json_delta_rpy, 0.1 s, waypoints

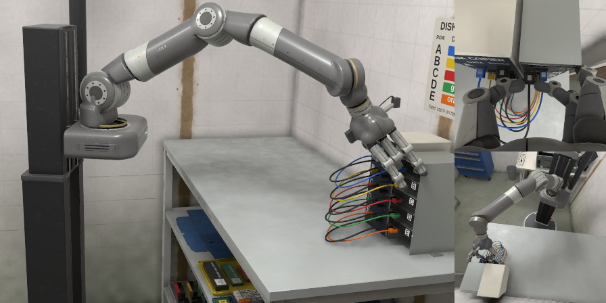R 851 -240 220, 55 19 -82, 30 -95 -2, 16, tips 0 -22 158, 30 95 177, 0 17 160, -30 94 176. Base. Camera 432 -1662 613, 0 97 -26, 100 2 5

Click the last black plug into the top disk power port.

{"arm": {"position": {"x": 4.5, "y": 0.8, "z": 0.0}, "rotation": {"roll": 0.3, "pitch": -0.6, "yaw": -0.1}, "grip": 0.01, "thumb": {"thumb_x": 0.0, "thumb_y": 9.6, "thumb_z": -5.3}, "index": {"index_x": 0.0, "index_y": -0.2, "index_z": 0.1}, "middle": {"middle_x": 0.0, "middle_y": -14.2, "middle_z": -7.3}, "ring": {"ring_x": 0.0, "ring_y": 0.1, "ring_z": -0.1}}}
